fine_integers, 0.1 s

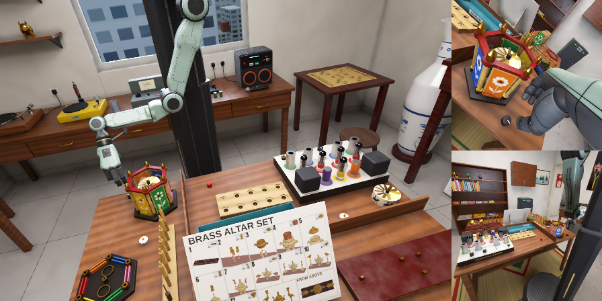R 37 -505 128, 0 1 -100, 96 -30 0, 40, tips 19 27 148, 30 86 150, 8 86 150, -13 48 80. Base. Camera 1054 -603 818, -68 47 -56, 62 78 -10
3708,-50540,12780,-25267,-18641,-116,3983,1901,2682,14839,3030,8557,14998,840,8595,14950,-1337,4827,7956,0,0,0

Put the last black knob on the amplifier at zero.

3243,-50685,7844,-25355,-18560,-3,3965,1915,2729,14840,3028,8491,14996,838,8599,14947,-1344,4832,7927,-2,0,1
